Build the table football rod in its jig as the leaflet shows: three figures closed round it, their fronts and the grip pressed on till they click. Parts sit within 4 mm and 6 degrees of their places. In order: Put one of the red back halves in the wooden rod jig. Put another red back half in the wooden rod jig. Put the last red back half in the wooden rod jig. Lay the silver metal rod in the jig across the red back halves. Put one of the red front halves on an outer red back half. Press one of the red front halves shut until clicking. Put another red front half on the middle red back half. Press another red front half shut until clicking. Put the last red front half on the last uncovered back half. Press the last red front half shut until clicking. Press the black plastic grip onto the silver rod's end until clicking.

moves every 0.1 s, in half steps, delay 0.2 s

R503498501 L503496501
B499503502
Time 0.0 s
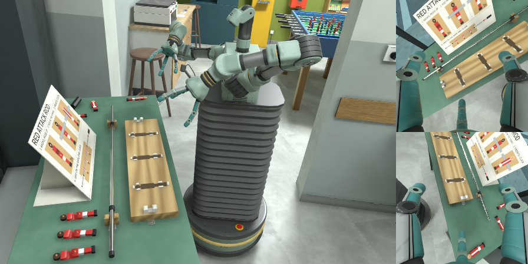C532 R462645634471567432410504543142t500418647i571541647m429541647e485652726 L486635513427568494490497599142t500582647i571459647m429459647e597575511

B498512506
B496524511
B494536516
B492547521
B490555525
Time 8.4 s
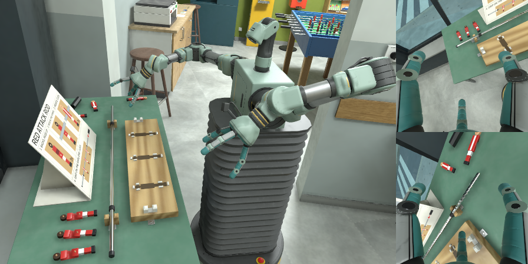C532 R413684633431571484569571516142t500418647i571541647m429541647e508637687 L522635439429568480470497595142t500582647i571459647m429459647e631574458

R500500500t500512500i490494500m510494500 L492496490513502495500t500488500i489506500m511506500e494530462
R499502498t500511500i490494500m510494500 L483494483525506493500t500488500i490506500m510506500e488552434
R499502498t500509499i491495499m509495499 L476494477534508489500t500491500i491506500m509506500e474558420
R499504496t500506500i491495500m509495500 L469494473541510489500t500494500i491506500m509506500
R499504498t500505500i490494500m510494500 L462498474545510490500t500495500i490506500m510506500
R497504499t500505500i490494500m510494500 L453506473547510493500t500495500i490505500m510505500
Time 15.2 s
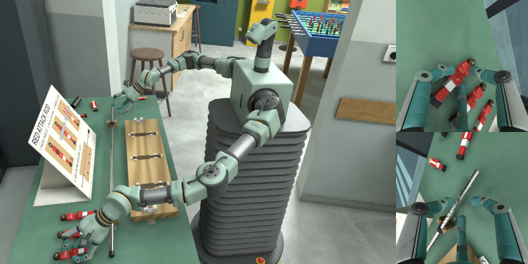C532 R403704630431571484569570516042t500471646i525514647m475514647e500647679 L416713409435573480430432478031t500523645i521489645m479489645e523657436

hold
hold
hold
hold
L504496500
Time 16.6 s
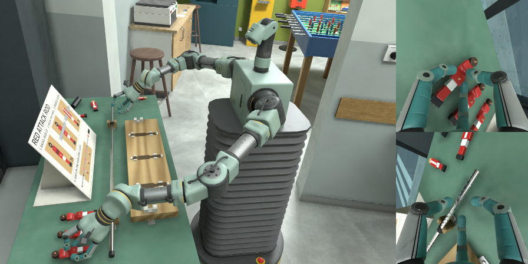C532 R403704630431571484569570516042t500471646i525514647m475514647e500647680 L416711409435573480430432478025t500517643i521492645m479492645e523656435

L524434506
L520448508
L513466506
hold
hold
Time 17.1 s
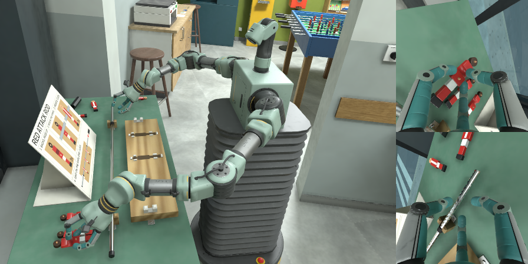C532 R403704630431571484569570516042t500471646i525514647m475514647e500647680 L419699410435573479430432478025t500517643i521492645m479492645e528651430

hold
hold
L509490518
L513484540
L521478573500502500500
L526472599
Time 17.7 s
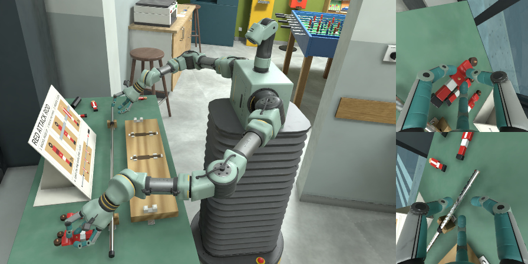C532 R403704630431571484569570516042t500471646i525514647m475514647e500647679 L420698410435573480430432478025t500517643i521492645m479492645e529650429

L532472620
L533474633499502498500
L535478639
L532480642
L532482642502502499500
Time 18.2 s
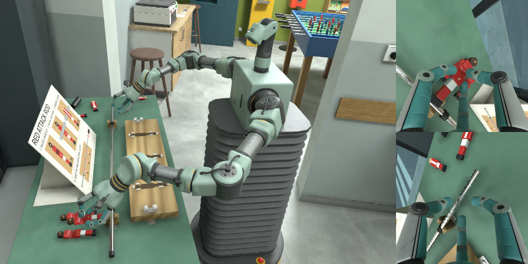C532 R403704630431571484569570516042t500471646i525514647m475514647e500647680 L425693430435573480430432479025t500517643i521492645m479492645e533649427

L532484642502502499500
L532486642
L531488644
L528490643499502498500
L526490644
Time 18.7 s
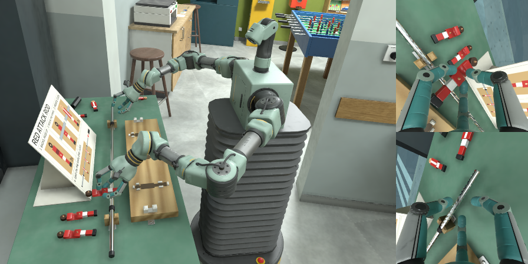C532 R403704630431571484569570516042t500471646i525514647m475514647e500647679 L431690458435574481429432480025t500517643i521492645m479492645e528649430

L526492644
L526494644502502499500
L526496644
L525498642502502499500
L524498643
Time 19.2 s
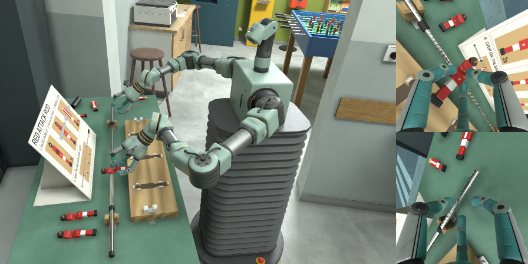C532 R403704630431571484569570516042t500471646i525514647m475514647e500647679 L436689487435574481429433480025t500517643i521492645m479492645e514650441

L522500644499502498500
L522502644
L520502644499502498500
L519504642500502500500
L517508643
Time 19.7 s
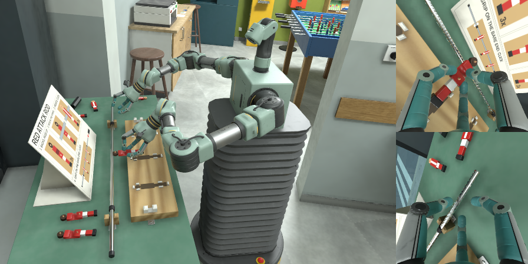C532 R403704631431571484569570516042t500471646i525514647m475514647e500647679 L440690517436575483428433481025t500517643i521492645m479492645e499650460

L517508643500502500500
L517510643502504499500e468506636
L516514641e478514634
L516520641e488522635
L514528634e497526634
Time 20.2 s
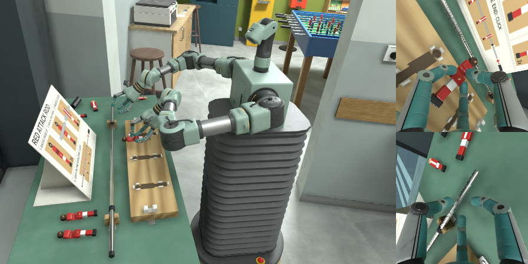C532 R403704631431571484569570516042t500471646i525514647m475514647e500647679 L443691546436575483427434482025t500517643i521492645m479492645e489648486

L510532624500502500500e506530624
L509532599
L508526572
L505516541
hold
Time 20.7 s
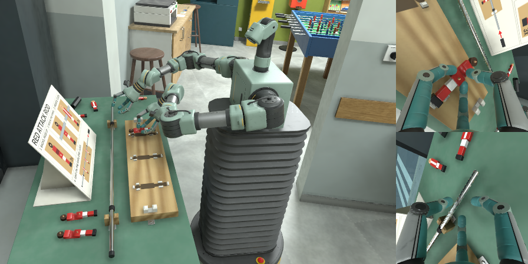C532 R403704631431571484569570516042t500471646i525514647m475514647e500647679 L445698572436575484427434483025t500517643i521492645m479492645e488653512

hold
hold
hold
L504496500
hold
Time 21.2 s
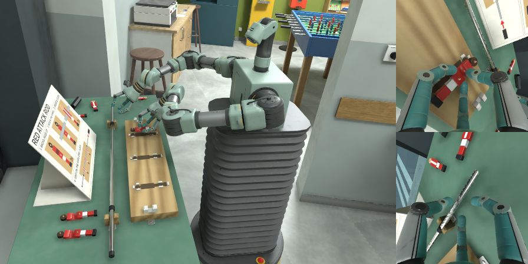C532 R403704631431571484569570516042t500471646i525514647m475514647e500647679 L445700578436575484427434483025t500517643i521492645m479492645e489655517

L504496499
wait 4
L502496495
hold
hold
hold
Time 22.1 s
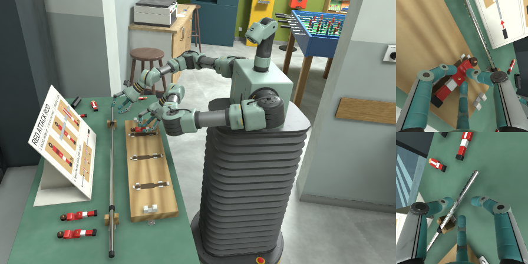C532 R403704631431571484569570516042t500471646i525514647m475514647e500647679 L445700578436575484427434483025t500517643i521492645m479492645e489655517

hold
L501508497
L500518496502500499500
L500526496
L502526495
L503522497
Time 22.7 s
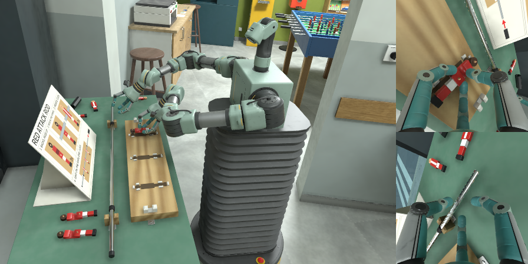C532 R403704631431571484569570516042t500471646i525514647m475514647e500647679 L445702577436575485427434483025t500517643i521492645m479492645e489656516

L503516497
hold
L504504499
L504500499
hold
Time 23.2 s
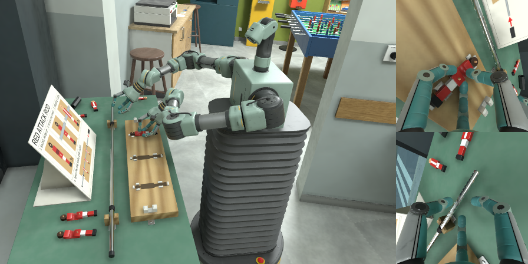C532 R403704631431571484569570516042t500471646i525514647m475514647e500647679 L445706577436576485426435483025t500517643i521492645m479492645e490658516

hold
Lt500502500i492501497m508501497
L501494497t500507502i498497499m502497499
Lt500512503i505494501m495493501
Lt500513503i507492502m493492502
L504494499i507492502m493492502
Li507492502m493492502
Li506492501m493492501
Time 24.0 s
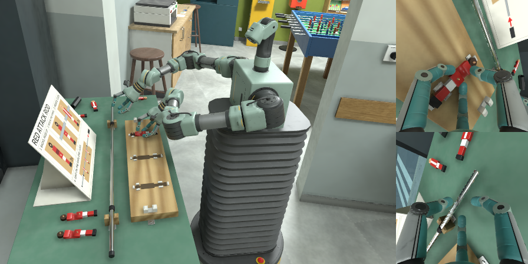C532 R403704631431571484569570516042t500471646i525514647m475514647e500647679 L445706577436576485427434483036t500528646i523489645m477489645e490658516

Li506493501
Li505493501m494493501
Li505493502
L505492496i505493502m495493502
L504476494i505493502m495493502
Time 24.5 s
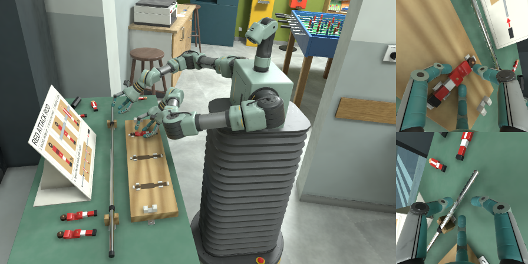C532 R403704631431571484569570516042t500471646i525514647m475514647e500647679 L445705577436575485427434483047t500532647i527485646m472485646e490658516

L499454475i505493502
L492436443i503496501
L485432409500502500500i498503500m502503500
L479442382i496505499m504505499
L476458366500502500500
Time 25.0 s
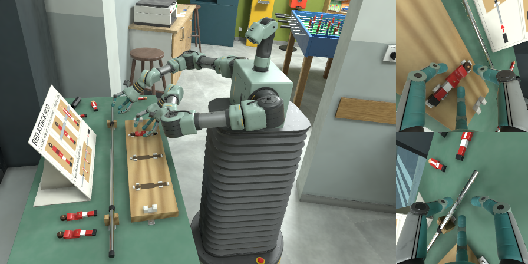C532 R403704631432571484569570516042t500471646i525514647m475514647e500647679 L444698572436576485426435483057t500532647i532478648m468478648e488654512

L475470358499502503500e514496367
L474478356e524504369
L476482355498502501500e533508370
L474484356500502500500
L476488355500502500500
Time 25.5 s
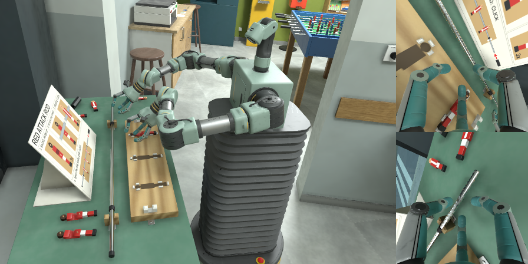C532 R403704630431571484569570516042t500471646i525514647m475514647e500647679 L438691546435575486427434484050t500532647i529483647m471483647e489650487

L473490354501502502500
L475490353499502503500
L473492354
L473492354499502503500
L473496354
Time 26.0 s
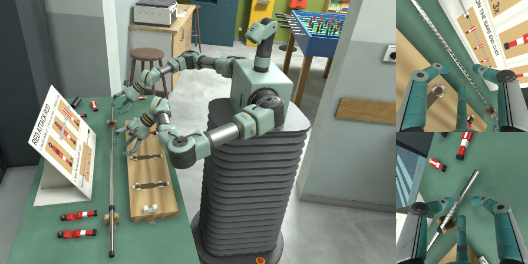C532 R403704631431571484569570516042t500471646i525514647m475514647e500647679 L433689517435575487427434485050t500532647i528483647m471483647e498651462

L475498353501504502500
L475500353
L475502353
L475504353499502503500
L473508354
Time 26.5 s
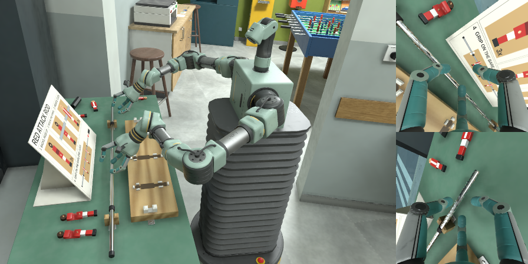C532 R403704631431571484569570516042t500471646i525514647m475514647e500647679 L426689487434574488427433487050t500532647i528483647m471483647e512650444

L473510354499502503500
L474512356501504502500
L476520357
L475532360
L478546367499502503500
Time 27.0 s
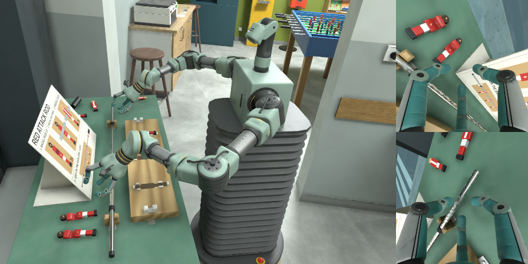C532 R403704630431571484569570516042t500471646i525514647m475514647e500647679 L420692458434574489427433488050t500532647i528483647m471483647e522650434

L479556375
L482558396
L488552421
L494534451
L499518475
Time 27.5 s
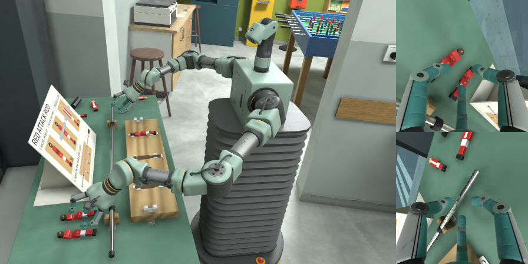C532 R403704630431571484569570516042t500471646i525514647m475514647e500647679 L415702433433574490427432489050t500532647i528483647m471483647e526652432

hold
hold
hold
hold
hold
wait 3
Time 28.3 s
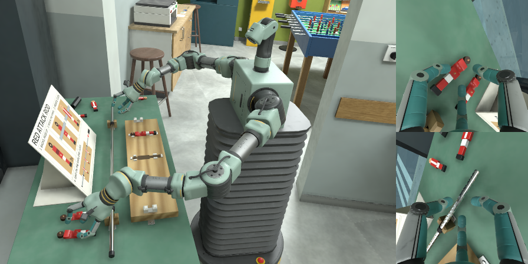C532 R403704630431571484569570516042t500471646i525514647m475514647e500647679 L415706428433573490428432489050t500532647i528483647m471483647e525654433

L501498504500502500500
hold
hold
L503496503
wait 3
L496504500
L489510498
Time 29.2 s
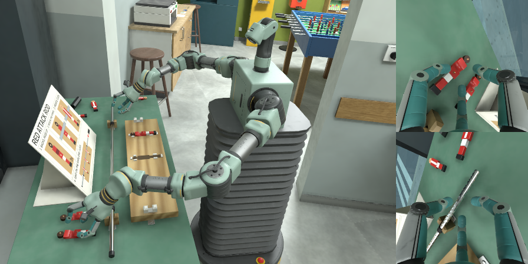C532 R403704630431571484569570516042t500471646i525514647m475514647e500647679 L415706429433573490427432490050t500532647i528483647m471483647e525654433

L484520497
L486526497
L491526499
L498524501
hold
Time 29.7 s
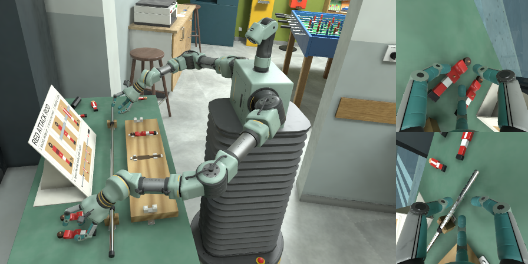C532 R403704630431571484569570516042t500471646i525514647m475514647e500647679 L412709429433573491427432490050t500532647i528483647m471483647e522656435

L503506501
hold
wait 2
L503502501t500491500i493504500m507504500
L503504501t500498499i498501499m502501499
L503504501t500494498i493504498m507503498
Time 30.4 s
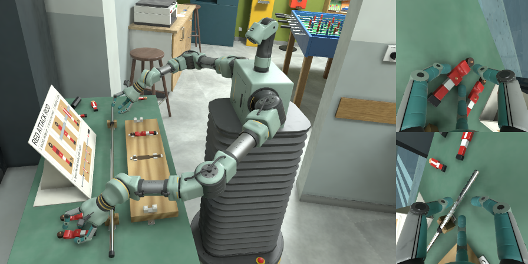C532 R403704630431571484569570516042t500471646i525514647m475514647e500647679 L412712428433573490427432490049t500532647i528484647m472484646e521657437

L503502501t500492497i489506496m511506496
Lt500490497i488506496m512506496
L502498499m509505497
hold
Lt500499500
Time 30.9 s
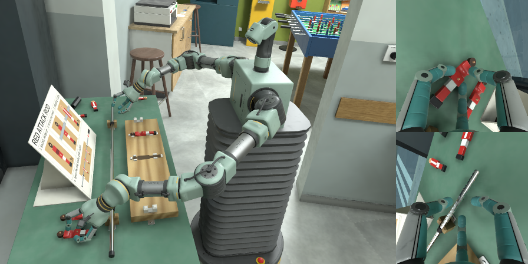C532 R403704630431571484569570516042t500471646i525514647m475514647e500647679 L412713428433573490427432490029t500521644i521490645m479490644e521658437

Lm508501498
hold
hold
hold
hold
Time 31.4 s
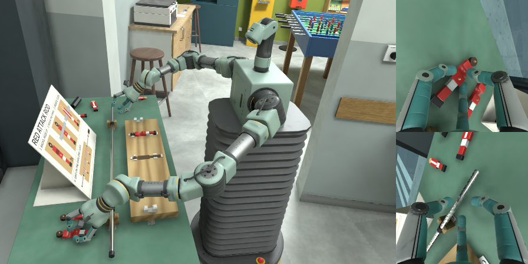C532 R403704630431571484569570516042t500471646i525514647m475514647e500647679 L411713428433573490427432490026t500518643i521491644m479491645e521658437

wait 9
L503492501
L503484503
L505468502
L507454502
L516438503
L521430505
L523434504
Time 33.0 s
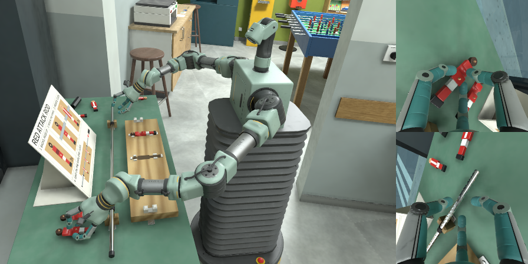C532 R403704630431571484569570516042t500471646i525514647m475514647e500647679 L412710428433573490427432490026t500518643i521491644m479491645e522656436

L519448506
L514468503
hold
hold
hold
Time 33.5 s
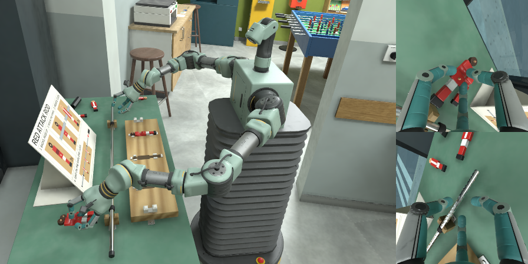C532 R403704630431571484569570516042t500471646i525514647m475514647e500647679 L415699429433573490427432490026t500518643i521491644m479491645e526651432

hold
hold
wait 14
L511490517
L522482537500498500500
L537472565
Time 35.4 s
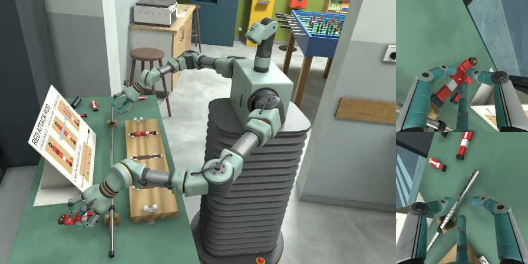C532 R403704630431571484569570516042t500471646i525514647m475514647e500647679 L415698429433573490427432490026t500518643i521491644m479491645e526651431

L551464590
L560464610500498500500
L564466621
L565474627499498498500
L564478630499498498500
